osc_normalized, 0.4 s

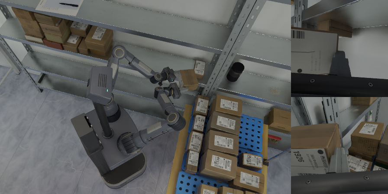R 606 -51 1133, 94 -22 -25, -24 -97 -4, 0. L 641 102 1136, 94 0 -34, 1 100 2, 0. Base. Camera -127 -630 2583, 27 41 -87, 86 -51 2

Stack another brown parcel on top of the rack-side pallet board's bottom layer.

[0.188, -0.402, -0.085, 0.004, 0.003, -0.335, 0.99, 0.338, -0.458, -0.080, -0.005, -0.004, -0.328, 0.99, 0.000, 0.000, 0.000]
